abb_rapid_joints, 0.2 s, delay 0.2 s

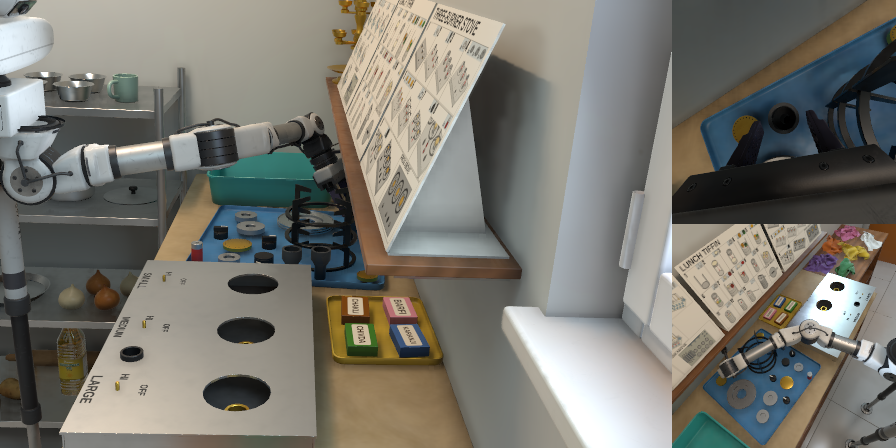R joints -4 100 -101 60 -108 82 -94, 900 322 87, 49 -17 -85, -34 -94 -1, 60. Torso joints 580. Base. Camera 767 -1458 667, 5 94 -33, 100 -4 5
MoveAbsJ [-3.9,99.8,-100.6,59.9,-107.7,82.2,-94.1], vmax, fine, tool0;
g_MoveTo 60.2;
Set_torso [579.5];
Set_base [0.0,0.0,0.0];

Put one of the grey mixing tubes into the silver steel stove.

MoveAbsJ [-4.1,98.2,-101.4,57.9,-108.5,80.3,-94.9], vmax, fine, tool0;
Set_base [-0.1,0.0,0.0];
